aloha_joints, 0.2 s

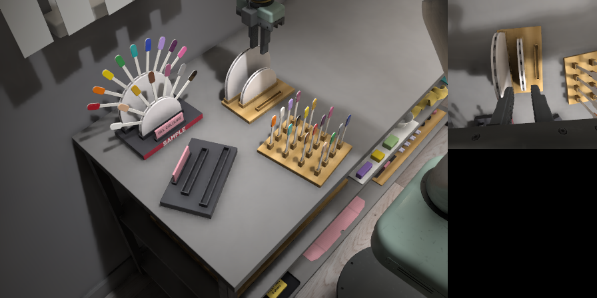R joints -25 27 -27 86 13 70 89, 580 60 177, 0 1 -100, -100 5 0, 24. Torso joints 415. Camera 21 716 793, 48 -44 -76, -71 -70 -4
[-0.445, 0.470, -0.472, 1.505, 0.226, 1.221, 1.557, 0.22, 0.415]

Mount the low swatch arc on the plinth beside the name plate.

[-0.440, 0.475, -0.471, 1.519, 0.227, 1.202, 1.549, 0.22, 0.415]
